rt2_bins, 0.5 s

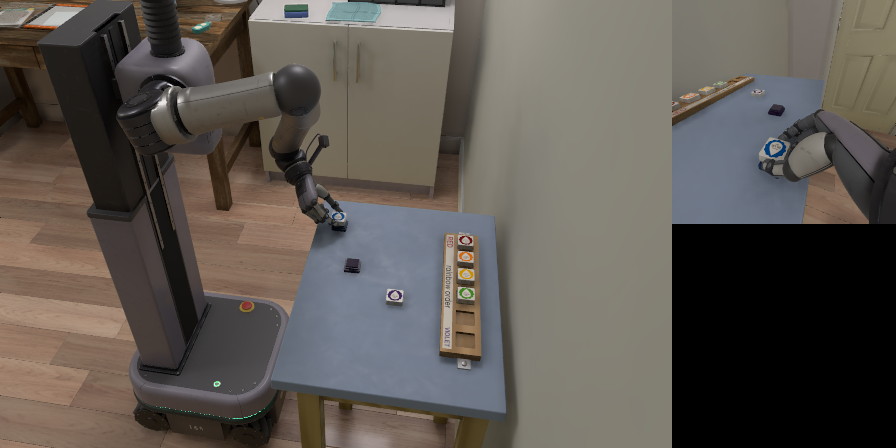R 400 -53 30, 76 -4 -65, -3 -100 2, 18, tips 13 17 105, 13 61 106, 5 36 61, -8 34 55. Base. Camera 581 -1036 851, -14 75 -64, 98 17 -1

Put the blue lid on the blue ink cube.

0 129 128 122 128 128 128 206 128 128 128 128 128 128 128 128 128 128 128 128 128 128 128
